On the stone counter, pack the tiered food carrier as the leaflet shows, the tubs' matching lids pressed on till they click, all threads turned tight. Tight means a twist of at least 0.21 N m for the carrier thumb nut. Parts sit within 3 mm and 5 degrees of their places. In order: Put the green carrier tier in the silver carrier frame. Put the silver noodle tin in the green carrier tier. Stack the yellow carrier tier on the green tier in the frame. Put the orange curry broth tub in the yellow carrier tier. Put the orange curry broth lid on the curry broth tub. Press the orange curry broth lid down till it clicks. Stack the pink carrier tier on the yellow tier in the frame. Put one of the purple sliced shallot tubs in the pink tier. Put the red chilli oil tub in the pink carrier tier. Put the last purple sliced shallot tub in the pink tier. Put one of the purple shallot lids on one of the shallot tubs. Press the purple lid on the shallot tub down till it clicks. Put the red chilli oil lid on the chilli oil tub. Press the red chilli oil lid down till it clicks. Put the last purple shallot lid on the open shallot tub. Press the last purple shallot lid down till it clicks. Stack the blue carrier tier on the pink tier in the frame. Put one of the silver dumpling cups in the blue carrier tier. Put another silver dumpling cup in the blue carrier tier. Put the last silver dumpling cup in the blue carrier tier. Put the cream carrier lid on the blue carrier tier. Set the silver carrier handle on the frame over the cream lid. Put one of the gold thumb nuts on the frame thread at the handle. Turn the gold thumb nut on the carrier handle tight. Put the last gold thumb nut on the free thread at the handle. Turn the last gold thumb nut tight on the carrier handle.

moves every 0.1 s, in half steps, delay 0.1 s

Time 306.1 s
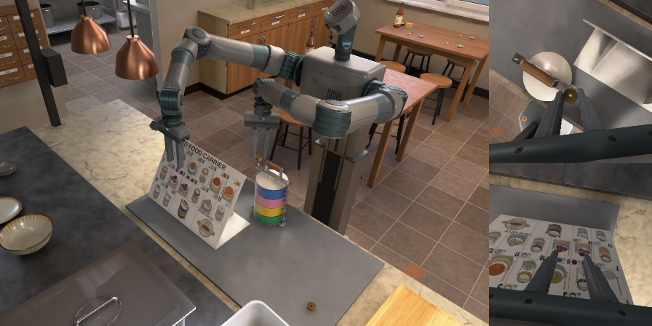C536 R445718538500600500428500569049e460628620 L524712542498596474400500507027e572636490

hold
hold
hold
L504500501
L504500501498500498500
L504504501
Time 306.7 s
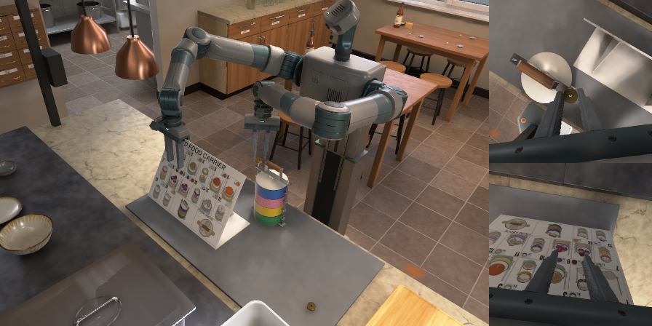C536 R445718538500600500428500569049e460628620 L524714542497596473400499507027e571637490

L502504500
L502506500
L502508500
hold
hold
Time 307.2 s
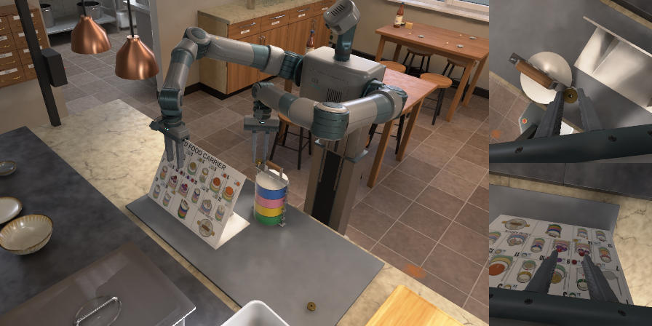C536 R445718538500600500428500569049e460628620 L524716542499596472400500507027e571638490

hold
L504498501
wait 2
L504502501
L504508501
L504512501
L504512501500500500510
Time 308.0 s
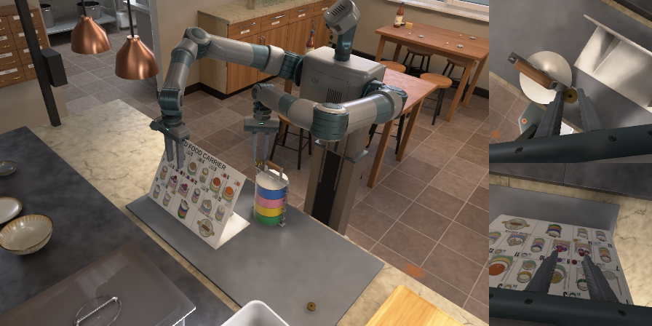C536 R445718538500600500428500569049e460628620 L524717542499596472400500507027e570639490

L504506501500500502506
hold
hold
hold
hold
hold
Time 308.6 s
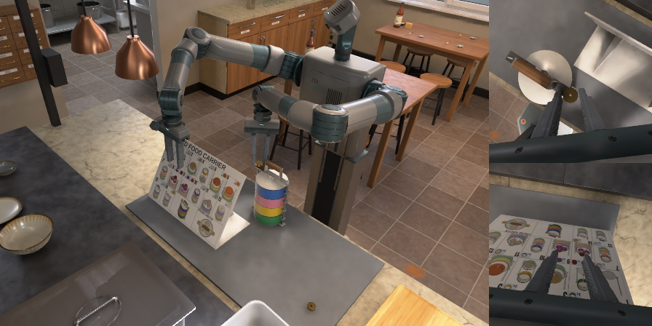C536 R445718538500600500428500569049e460628620 L524718542498596472400500507033e570640490

L502496500516500498500
L502494500531500497500
L502496498545500497500
L505498497545500497500
L504500499535500499500
L504500501
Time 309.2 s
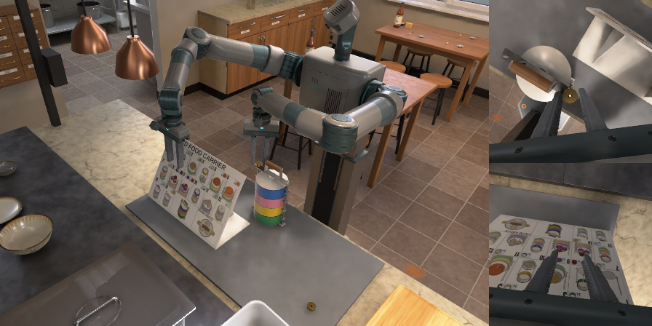C536 R445718538500600500428500569049e460628620 L524718542500600492400500507033e578645482

hold
hold
L502500502
L502500500500500500488
hold
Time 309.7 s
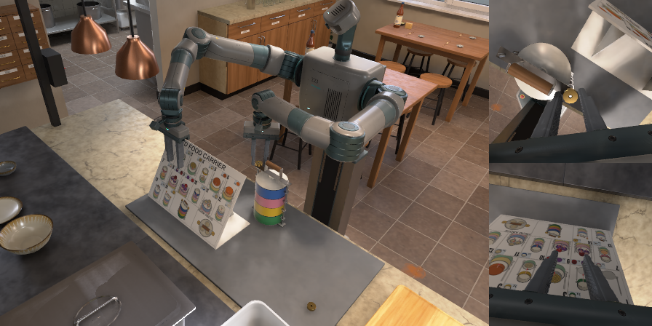C536 R445718539500600500428500569049e460628620 L524718542500600500400500507033e581648479

hold
hold
L502500498500500500491
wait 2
L504500499500546500500
L504502499500592500500
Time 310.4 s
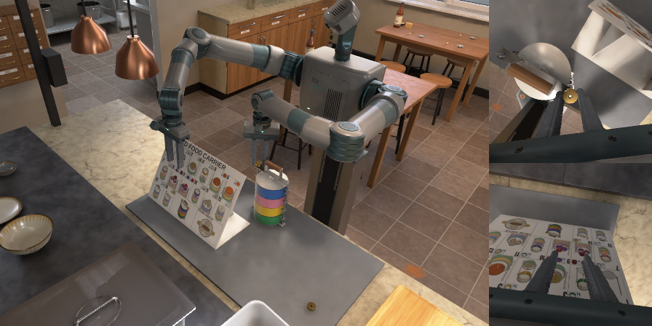C536 R445718538500600500428500569049e460628620 L524718542500600500400500507027e581648479

L504502499500630500500
L502502498500642500500
L502502500500646500500
L502502500500646500500
L502502500500646500500
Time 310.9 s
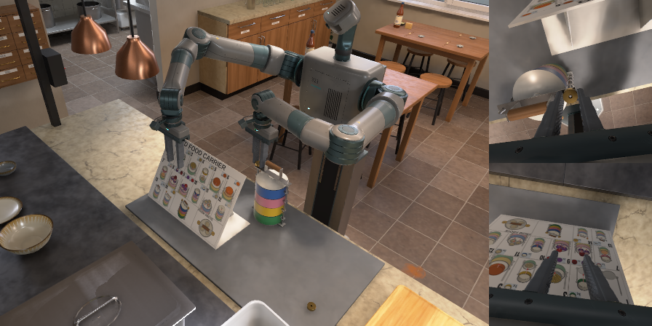C536 R445718538500600500428500569049e460628620 L524718542500600500443500582027e581651479

L502502500500646500500
L502502500500646500500e498506502
L502502500500648500500
L502502502500648500500
L502502502500648500500
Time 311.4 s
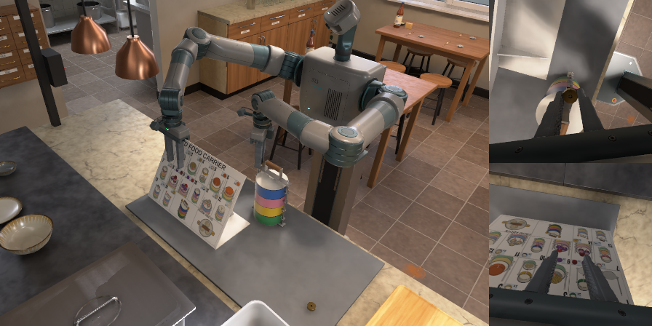C536 R445718538500600500428500569049e460628620 L524718542500600500542500591027e581652479

L502502502500648500500
L502502502502648500500
L502502502502646500500
L502500502502646500500
L504500503500646500500
